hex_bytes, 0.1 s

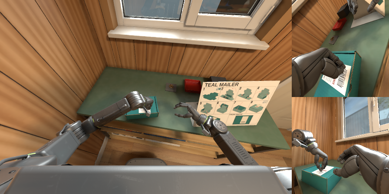R 170 503 268, -87 45 20, -12 -59 80, 23, tips 13 21 105, 17 57 105, 4 57 105, -10 57 102, -23 59 92. L 15 563 317, -3 100 -4, -63 -5 -77, 0, tips 10 -36 101, 18 -41 105, 3 -42 105, -10 -42 102, -23 -44 92. Base. Head 0 54. Camera 654, 0 81 59, 100 0 0

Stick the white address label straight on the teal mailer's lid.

8008008008008008006F68007AF80080084680080084680080082C80D8008468007AF8497908737DF7C8BC68008B380D80E76E81080078080D80077380080077180D800800800800800
